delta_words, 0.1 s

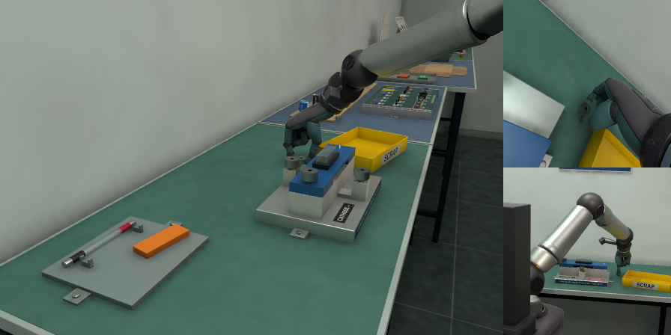R 114 328 896, 0 100 0, -90 0 44, 10, tips 16 30 124, 15 64 125, 7 45 63, -10 43 56, -22 42 51. Camera 346, 0 36 93, 100 0 0

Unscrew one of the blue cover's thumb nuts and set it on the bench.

R left 1 up 2 away 1 close 10t501510497i501490497m500500500r500499500l500500500
